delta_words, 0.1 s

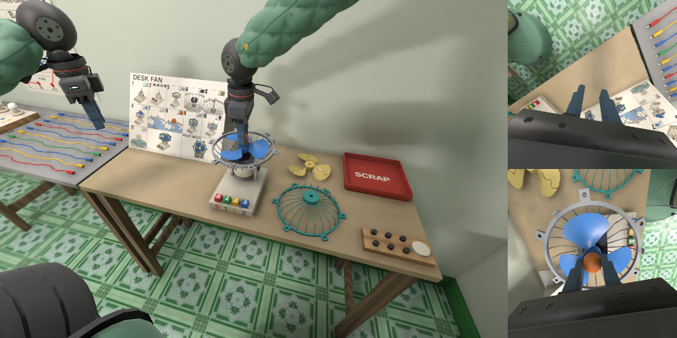R -31 327 526, 0 100 0, -16 0 -99, 31. L -414 264 503, 0 100 0, -48 0 88, 28. Camera 511, 0 65 76, 100 0 0

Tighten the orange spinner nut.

R left 1 near 1 cw 11 open 15 L right 0 tipaway 0
